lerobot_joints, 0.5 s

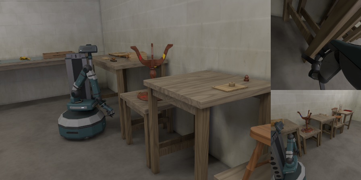R joints -81 27 143 -29 17, 102 410 257, -17 7 -98, 39 92 0, 6, tips 17 31 107, 18 59 109, 7 45 63. Torso joints 34. Base. Camera 2305 1121 1154, -95 -18 -26, -17 98 -6
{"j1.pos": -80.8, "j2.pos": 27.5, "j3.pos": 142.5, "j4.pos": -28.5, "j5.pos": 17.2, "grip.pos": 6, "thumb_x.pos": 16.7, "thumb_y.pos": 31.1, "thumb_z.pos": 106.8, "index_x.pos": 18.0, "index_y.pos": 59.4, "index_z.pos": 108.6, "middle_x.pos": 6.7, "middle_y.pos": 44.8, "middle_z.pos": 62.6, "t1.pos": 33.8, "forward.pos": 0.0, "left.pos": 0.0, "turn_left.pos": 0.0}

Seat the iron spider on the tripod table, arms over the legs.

{"j1.pos": -69.3, "j2.pos": 25.2, "j3.pos": 143.7, "j4.pos": -27.3, "j5.pos": 16.7, "grip.pos": 0, "thumb_x.pos": 16.7, "thumb_y.pos": 33.5, "thumb_z.pos": 104.5, "index_x.pos": 19.2, "index_y.pos": 52.8, "index_z.pos": 104.8, "middle_x.pos": 6.7, "middle_y.pos": 44.9, "middle_z.pos": 62.5, "t1.pos": 33.9, "forward.pos": -0.1, "left.pos": 0.0, "turn_left.pos": 0.0}
